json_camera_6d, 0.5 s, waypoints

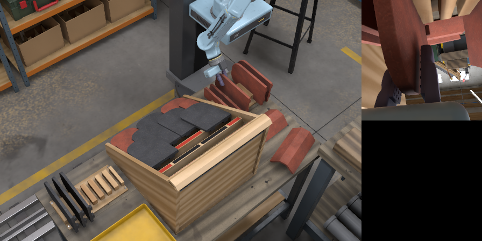R 205 -181 2154, 43 86 26, 78 -50 38, 20. Base. Camera 1723, 2 -59 -81
{"arm": {"position": [0.205, -0.181, 2.154], "rotation": [-0.458, -0.039, 0.888, 0.776, -0.505, 0.378], "gripper": 0.020}, "base": [0.000, 0.000, 0.000]}

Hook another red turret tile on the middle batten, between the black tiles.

{"arm": {"position": [0.204, -0.173, 2.154], "rotation": [-0.453, -0.032, 0.891, 0.777, -0.505, 0.376], "gripper": 0.020}, "base": [0.000, -0.001, 0.000]}
